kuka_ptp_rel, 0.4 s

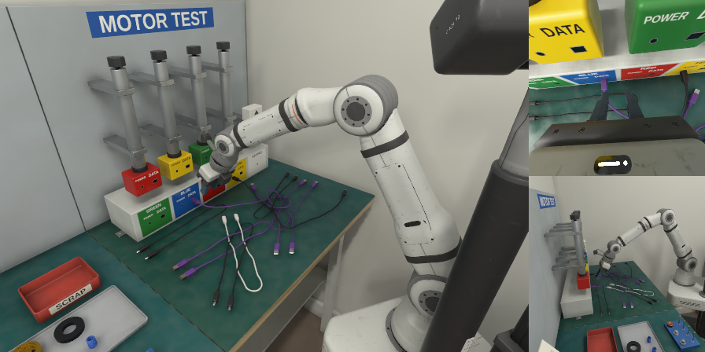R joints -37 27 94 -6 29 9, 599 394 93, 44 27 -86, 53 -85 0, 30. Torso joints 329. Base. Camera -269 484 616, 83 -26 -49, -30 -95 0

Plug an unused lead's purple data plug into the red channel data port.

PTP_REL {A1 5.38, A2 -5.59, A3 7.09, A4 -10.46, A5 0.25, A6 17.88}
